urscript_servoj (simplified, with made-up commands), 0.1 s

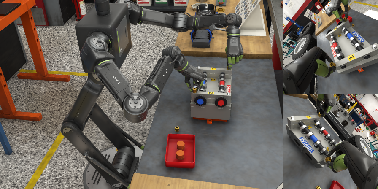R joints 57 41 -59 124 44 -87 51, 449 -110 168, -1 -1 -100, 95 31 -1, 3, tips 14 34 123, 23 59 125, 6 45 63, -10 43 56, -22 42 51. L joints 69 20 -48 55 85 -84 -57, 599 110 169, 0 0 -100, -12 99 0, 3, tips 17 -35 124, 15 -61 125, 6 -45 63, -10 -43 56, -22 -41 51. Torso joints 463. Base. Camera 560 -1371 1026, -23 79 -57, 97 22 -7
right: servoj([1.0025, 0.7216, -1.0371, 2.1680, 0.7690, -1.5213, 0.8864])
right: rq_move(248)
right: set_thumb([0.014, 0.034, 0.123])
right: set_index([0.023, 0.059, 0.125])
right: set_middle([0.006, 0.045, 0.063])
right: set_ring([-0.010, 0.043, 0.056])
right: set_little([-0.022, 0.042, 0.051])
left: servoj([1.2052, 0.3473, -0.8369, 0.9641, 1.4766, -1.4746, -1.0033])
left: rq_move(246)
left: set_thumb([0.017, -0.035, 0.124])
left: set_index([0.015, -0.061, 0.125])
left: set_middle([0.006, -0.045, 0.063])
left: set_ring([-0.010, -0.043, 0.056])
left: set_little([-0.022, -0.041, 0.051])
set_torso([0.463])
set_base([0.000, 0.000, 0.0000])

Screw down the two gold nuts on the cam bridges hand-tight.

right: servoj([1.0034, 0.6197, -1.0597, 2.1791, 0.6232, -1.7555, 1.1847])
right: rq_move(255)
right: set_thumb([0.016, 0.037, 0.122])
right: set_index([0.018, 0.055, 0.123])
right: set_middle([0.006, 0.045, 0.062])
right: set_little([-0.021, 0.042, 0.051])
left: servoj([1.3132, 0.2189, -0.8562, 0.6374, 1.5313, -1.6392, -1.4110])
left: rq_move(255)
left: set_thumb([0.017, -0.038, 0.123])
left: set_index([0.016, -0.057, 0.124])
left: set_middle([0.006, -0.045, 0.064])
left: set_ring([-0.010, -0.042, 0.056])
left: set_little([-0.021, -0.041, 0.052])
set_base([0.000, 0.000, 0.0002])
